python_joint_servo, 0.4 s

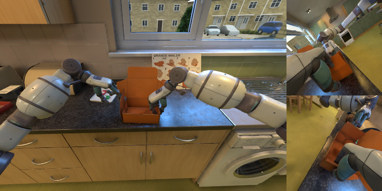R joints 101 42 -72 98 95 -72 -34, 718 -85 39, 0 -11 -99, 7 99 -11, 0, tips 21 44 153, 25 67 152, 9 57 76. L joints 80 41 -33 90 108 -85 -55, 732 172 120, 0 -33 -94, 4 94 -33, 38, tips 21 -18 153, 21 -98 154, 9 -55 93. Torso joints 428. Base. Head 0 34. Camera 227 1 490, 83 0 -56, 0 -100 0
right.servo_j([1.767, 0.732, -1.261, 1.704, 1.657, -1.257, -0.602])
right.gripper.move(0.000)
right.move_thumb(0.021, 0.044, 0.153)
right.move_index(0.025, 0.067, 0.152)
right.move_middle(0.009, 0.057, 0.076)
left.servo_j([1.395, 0.720, -0.577, 1.576, 1.885, -1.490, -0.956])
left.gripper.move(0.038)
left.move_thumb(0.021, -0.018, 0.153)
left.move_index(0.021, -0.098, 0.154)
left.move_middle(0.009, -0.055, 0.093)
torso.move(0.428)
base.move(0.000, 0.000, 0.000)
head.move(-0.001, 0.593)

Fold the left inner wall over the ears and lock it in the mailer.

right.servo_j([1.751, 0.740, -1.250, 1.698, 1.678, -1.242, -0.622])
right.move_thumb(0.024, 0.071, 0.142)
right.move_index(0.029, 0.049, 0.144)
right.move_middle(0.009, 0.056, 0.079)
left.servo_j([1.368, 0.677, -0.592, 1.594, 1.862, -1.430, -0.943])
left.gripper.move(0.039)
left.move_thumb(0.021, -0.018, 0.154)
left.move_index(0.021, -0.100, 0.155)
left.move_middle(0.009, -0.054, 0.092)
torso.move(0.427)
head.move(-0.003, 0.593)
